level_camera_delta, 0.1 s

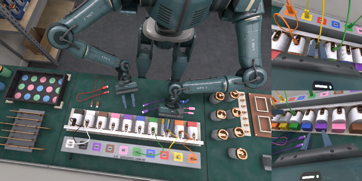R -38 762 194, 16 52 -84, -98 0 -19, 34. L 150 743 70, -10 60 -79, -99 0 12, 11. Base. Camera 825, -1 94 34, 100 1 0

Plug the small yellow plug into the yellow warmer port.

R500500500500499500500 L500500500500500500489 B500500500
